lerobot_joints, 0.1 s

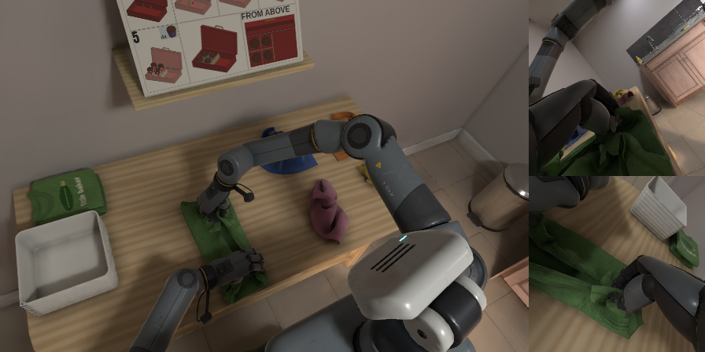R joints 100 28 -127 73 -27 35 117, 545 29 816, -3 -27 -96, 6 96 -27, 0, tips 16 41 122, 24 56 124, 6 55 124, -13 51 121. L joints 4 52 -36 123 115 -42 -78, 350 3 807, 1 -66 -75, -1 75 -66, 0, tips 16 -46 120, 25 -59 124, 6 -59 125, -13 -53 121. Torso joints 618. Base. Camera 63 228 1757, 48 -33 -81, -45 -89 10
{"right_j1.pos": 100.4, "right_j2.pos": 28.4, "right_j3.pos": -127.5, "right_j4.pos": 72.6, "right_j5.pos": -26.6, "right_j6.pos": 35.2, "right_j7.pos": 117.1, "right_grip.pos": 0, "right_thumb_x.pos": 16.1, "right_thumb_y.pos": 41.3, "right_thumb_z.pos": 121.7, "right_index_x.pos": 24.3, "right_index_y.pos": 56.0, "right_index_z.pos": 124.0, "right_middle_x.pos": 5.6, "right_middle_y.pos": 55.4, "right_middle_z.pos": 124.5, "right_ring_x.pos": -12.9, "right_ring_y.pos": 50.5, "right_ring_z.pos": 120.8, "left_j1.pos": 3.7, "left_j2.pos": 51.6, "left_j3.pos": -36.4, "left_j4.pos": 122.9, "left_j5.pos": 115.1, "left_j6.pos": -42.0, "left_j7.pos": -78.2, "left_grip.pos": 0, "left_thumb_x.pos": 15.8, "left_thumb_y.pos": -45.7, "left_thumb_z.pos": 120.2, "left_index_x.pos": 24.6, "left_index_y.pos": -58.9, "left_index_z.pos": 124.3, "left_middle_x.pos": 5.6, "left_middle_y.pos": -59.1, "left_middle_z.pos": 124.6, "left_ring_x.pos": -13.1, "left_ring_y.pos": -53.3, "left_ring_z.pos": 120.9, "t1.pos": 617.9, "forward.pos": 0.0, "left.pos": 0.0, "turn_left.pos": 0.0}

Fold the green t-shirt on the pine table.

{"right_j1.pos": 100.4, "right_j2.pos": 28.3, "right_j3.pos": -127.5, "right_j4.pos": 72.6, "right_j5.pos": -26.6, "right_j6.pos": 35.1, "right_j7.pos": 117.2, "right_grip.pos": 0, "right_thumb_x.pos": 21.6, "right_thumb_y.pos": 70.7, "right_thumb_z.pos": 105.4, "right_index_x.pos": 22.4, "right_index_y.pos": 36.8, "right_index_z.pos": 115.0, "right_middle_x.pos": 5.6, "right_middle_y.pos": 44.1, "right_middle_z.pos": 119.2, "right_ring_x.pos": -13.1, "right_ring_y.pos": 51.1, "right_ring_z.pos": 120.7, "left_j1.pos": 3.6, "left_j2.pos": 51.6, "left_j3.pos": -36.3, "left_j4.pos": 122.6, "left_j5.pos": 115.3, "left_j6.pos": -42.4, "left_j7.pos": -78.5, "left_grip.pos": 0, "left_thumb_x.pos": 21.2, "left_thumb_y.pos": -70.5, "left_thumb_z.pos": 106.4, "left_index_x.pos": 22.6, "left_index_y.pos": -38.6, "left_index_z.pos": 115.3, "left_middle_x.pos": 5.6, "left_middle_y.pos": -48.5, "left_middle_z.pos": 120.0, "left_ring_x.pos": -13.3, "left_ring_y.pos": -54.0, "left_ring_z.pos": 120.9, "t1.pos": 617.8, "forward.pos": -0.1, "left.pos": 0.0, "turn_left.pos": 0.0}
